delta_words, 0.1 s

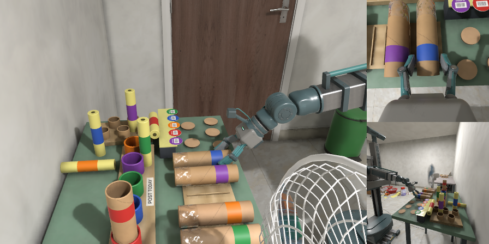R 116 558 726, -70 71 -6, -9 0 100, 59. Base. Camera 599, 0 51 86, 100 0 0

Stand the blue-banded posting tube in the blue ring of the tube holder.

R left 5 down 9 near 1 tipaway 0 B500500500
